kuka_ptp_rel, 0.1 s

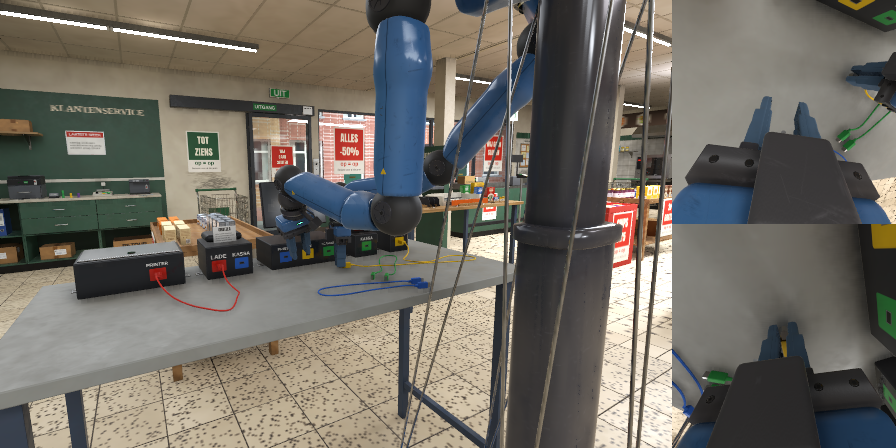R joints -34 33 50 0 -82 -41, 528 86 23, 0 1 -100, 96 -27 0, 12. L joints 18 -6 113 20 -91 -12, 455 258 96, 34 -24 -91, 0 -97 26, 32. Torso joints 803. Base. Camera -466 649 320, 87 -48 -15, -48 -87 -1

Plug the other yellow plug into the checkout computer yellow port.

R: PTP_REL {A1 0.20, A2 0.32, A3 1.20, A4 0.68, A5 -2.37, A6 1.26}
R: GRIP(0.0)
